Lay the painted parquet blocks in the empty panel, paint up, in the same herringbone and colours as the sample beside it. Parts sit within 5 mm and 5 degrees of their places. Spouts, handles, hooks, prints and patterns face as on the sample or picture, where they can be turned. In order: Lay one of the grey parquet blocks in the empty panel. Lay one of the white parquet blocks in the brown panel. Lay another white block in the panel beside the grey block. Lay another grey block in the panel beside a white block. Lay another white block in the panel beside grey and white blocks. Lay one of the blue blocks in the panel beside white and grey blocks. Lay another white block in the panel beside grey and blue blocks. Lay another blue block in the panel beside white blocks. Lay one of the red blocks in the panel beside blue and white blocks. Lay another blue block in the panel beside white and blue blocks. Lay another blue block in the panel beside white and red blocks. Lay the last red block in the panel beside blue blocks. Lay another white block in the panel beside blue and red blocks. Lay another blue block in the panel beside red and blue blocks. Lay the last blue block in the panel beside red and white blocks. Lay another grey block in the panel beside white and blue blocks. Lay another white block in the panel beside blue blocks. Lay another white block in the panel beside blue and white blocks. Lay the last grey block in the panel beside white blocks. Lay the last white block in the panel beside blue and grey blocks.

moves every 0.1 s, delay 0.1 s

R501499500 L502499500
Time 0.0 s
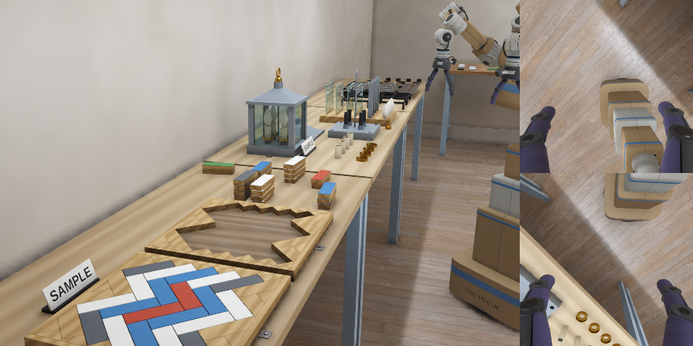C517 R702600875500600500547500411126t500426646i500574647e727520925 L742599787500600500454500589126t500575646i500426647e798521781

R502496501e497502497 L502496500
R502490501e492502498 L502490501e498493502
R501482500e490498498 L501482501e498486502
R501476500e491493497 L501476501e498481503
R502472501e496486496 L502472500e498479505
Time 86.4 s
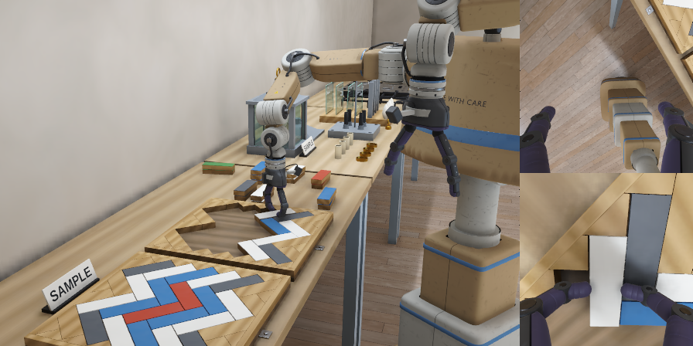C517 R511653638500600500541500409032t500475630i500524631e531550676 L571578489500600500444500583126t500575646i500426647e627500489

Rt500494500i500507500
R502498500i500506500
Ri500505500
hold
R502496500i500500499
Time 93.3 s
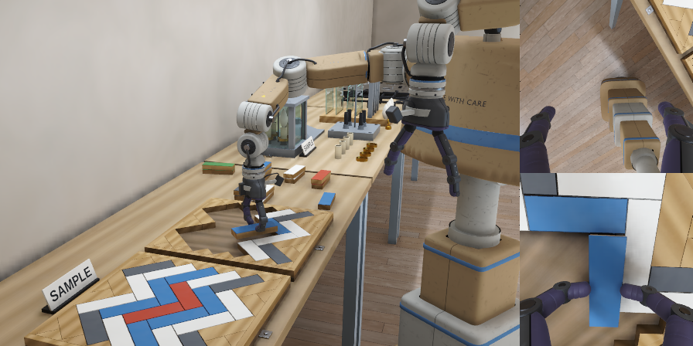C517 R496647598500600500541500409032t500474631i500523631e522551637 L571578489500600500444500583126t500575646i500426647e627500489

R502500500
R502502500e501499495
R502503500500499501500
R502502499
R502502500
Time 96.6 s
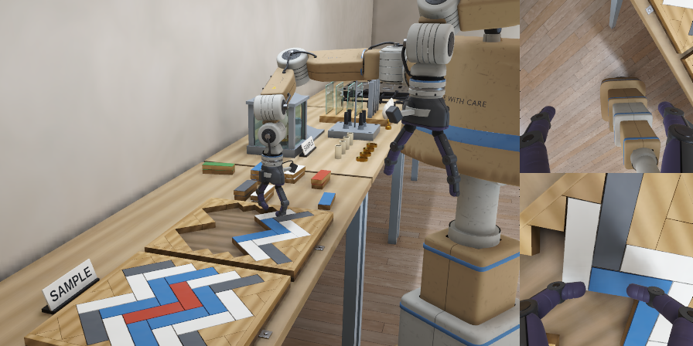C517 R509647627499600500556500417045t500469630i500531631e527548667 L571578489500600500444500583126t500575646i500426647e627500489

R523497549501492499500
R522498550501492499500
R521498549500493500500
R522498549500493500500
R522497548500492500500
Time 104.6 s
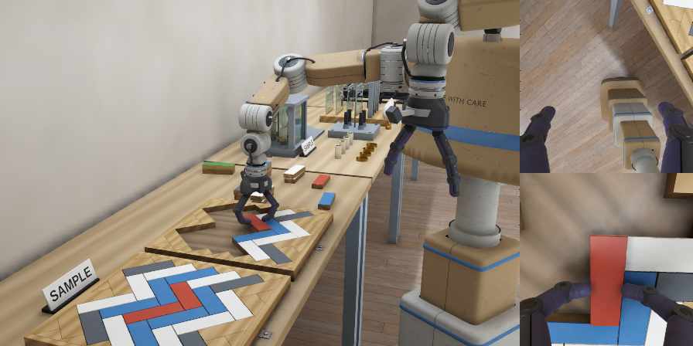C517 R497653620500600500591500541032t500475630i500524631e524551656 L571578489500600500444500583126t500575646i500426647e627500489

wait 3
Rt500508497i500489496
Rt500503499i500496499
Rt500499500i500501500
Rt500496500i500503500
Rt500494500i500506500
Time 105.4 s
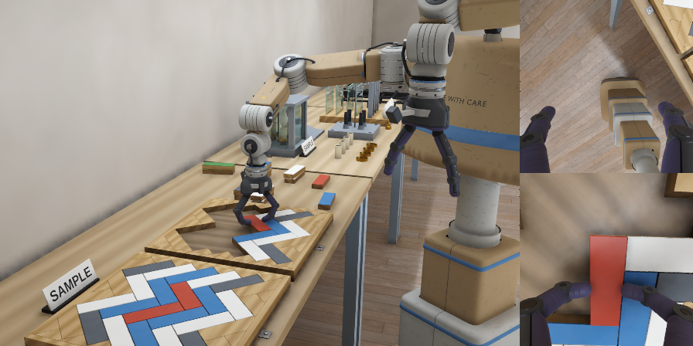C517 R497653620500600500591500541032t500475631i500524631e524552656 L571578489500600500444500583126t500575646i500426647e627500489

Ri500508500
Ri500507500
Rt500499499i500506500
R502497500
R502493501
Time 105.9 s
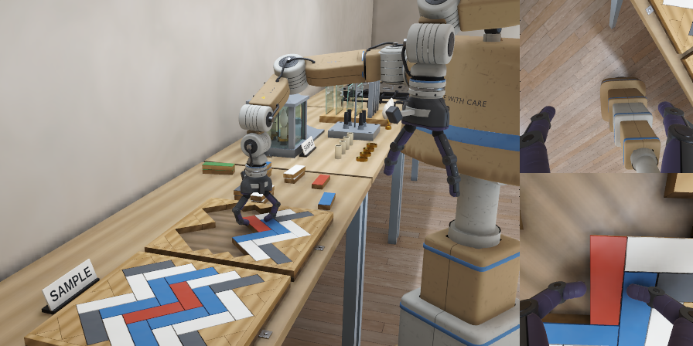C517 R497653620500600500591500541045t500469630i500531630e524552656 L571578489500600500444500583126t500575646i500426647e627500489

R504489503500501500500i500499500
R511487509500504500500i500498500
R519487518500507500500i500497500
R528491528500510500500
R534496535500512500500
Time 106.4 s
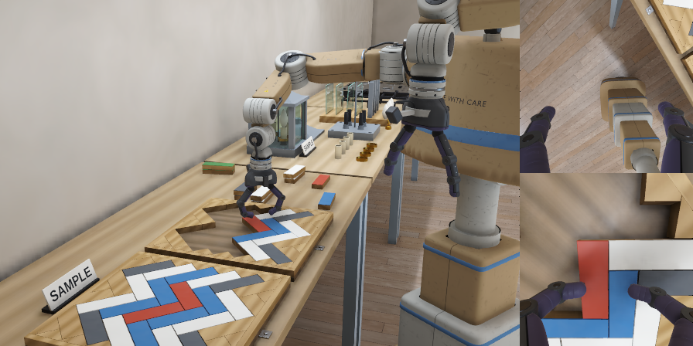C517 R501648625499600500593500536046t500469630i500532630e526549664 L571578489500600500444500583126t500575646i500426647e627500489

R537498538500513499500
R537498537500514499500
R537499537500514500500
R537499538500514500500
R537498538500514499500
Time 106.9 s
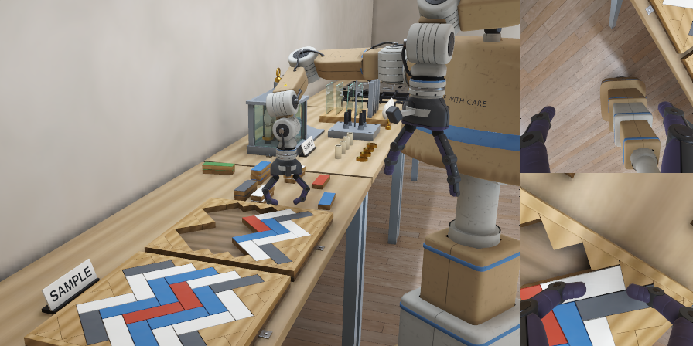C517 R521648645499600500599501511045t500469630i500531630e539549687 L571578489500600500444500583126t500575646i500426647e627500489

R537499538500514499500
R536499537500513500500
R536499537500513500500e545496529
R536501537500513499500e546496525
R533503533500512499500e542496520
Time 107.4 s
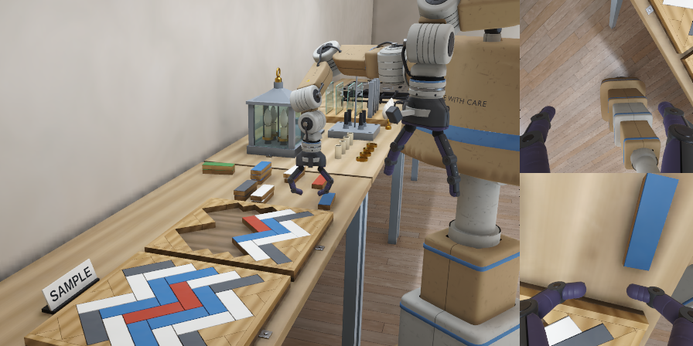C517 R541648666499600500599501485045t500469630i500531630e561546705 L571578489500600500444500583126t500575646i500426647e627500489

R528505528500510500500e534495514
R520507520500507500500e523497508
R512507512501504500500e510500503
R506506506501502500500
R503504502500501500500
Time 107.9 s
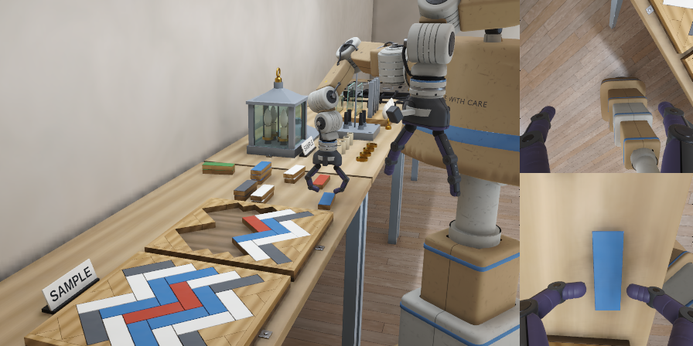C517 R554651679500600500595500469045t500469630i500531630e578544712 L571577489500600500444500583126t500575646i500426647e626500490

hold
hold
hold
R501504499500497500500
R501509499500495500500
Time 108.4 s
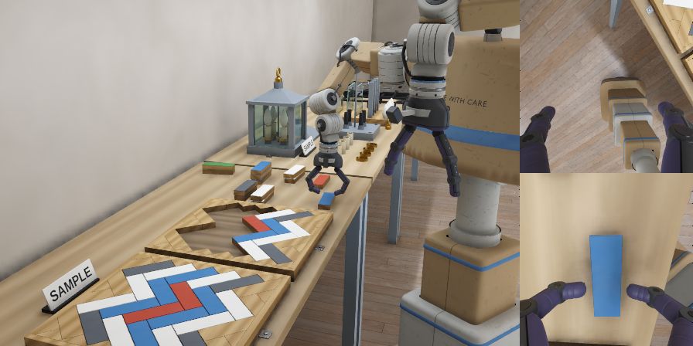C517 R554653679500600500595500468045t500469630i500531630e578545712 L571578489500600500444500583126t500575646i500426647e627500489

R501509500500496500500
R502506500
R502503500
hold
hold
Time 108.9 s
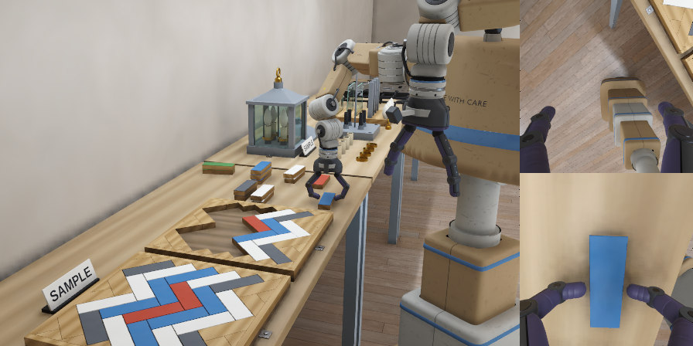C517 R554657679500600500596500473045t500469630i500531630e575546711 L571578489500600500444500583126t500575646i500426647e627500489

Rt500507500i500495500
hold
Ri500495500
Rt500503500i500495500
Rt500497500i500499500
Rt500500499i500495498
Rt500501499
R501495499t500503499i500495498
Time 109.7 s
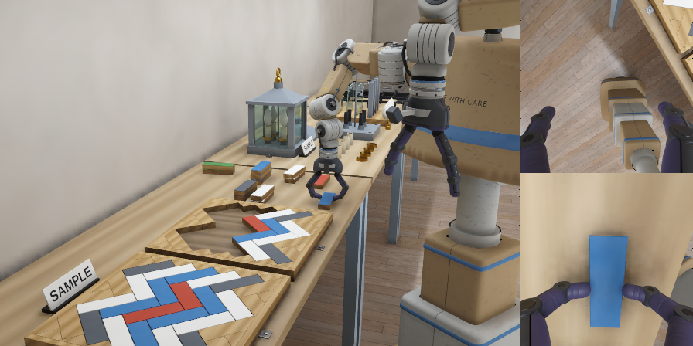C517 R554657679500600500596500473034t500474630i500525630e575546711 L571578489500600500444500583126t500575646i500426647e627500489

R501491497t500504499i500495499
R500488493i500494499
R499487489t500505499i500493498
R499489489t500505498i500491497
R499494492t500506498i500490496
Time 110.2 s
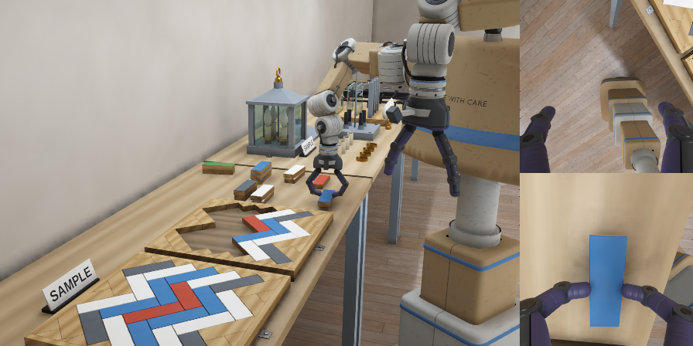C517 R554653677500600500596500473033t500475630i500524631e575545711 L571578489500600500444500583126t500575646i500426647e627500489

R500497496t500507497
R501498498t500508497i500489495
hold
Rt500509496i500487494
hold
Rt500510496i500485494 B505497497
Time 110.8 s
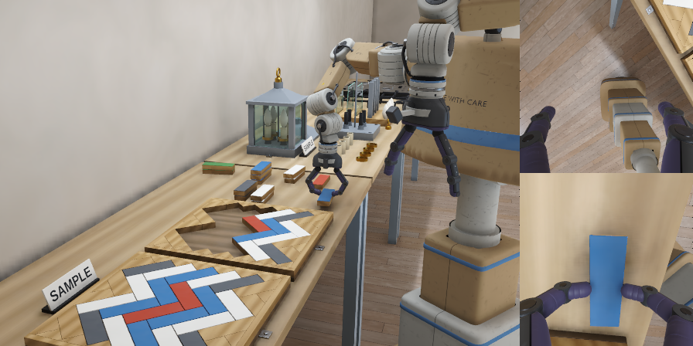C517 R553652674500600500596500473032t500475630i500524631e573545710 L571578489500600500444500583126t500575646i500426647e627500489

B514493491
B523488486
B531484481
B536481478
B540478475
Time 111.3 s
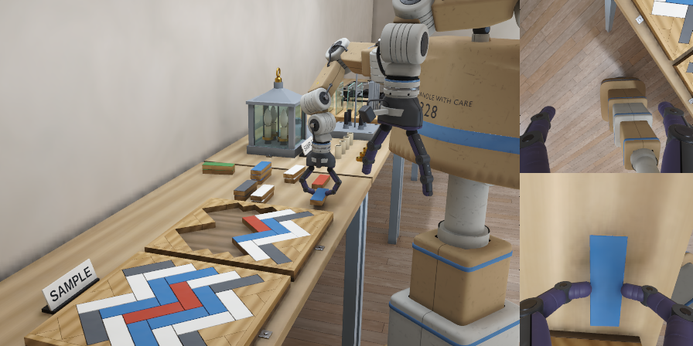C517 R546652677500600500595500469032t500475631i500524631e567545712 L557578491500600500447500585126t500575646i500426647e612500489

B541477474
B541478474
B537480476
B532483480
B524487486
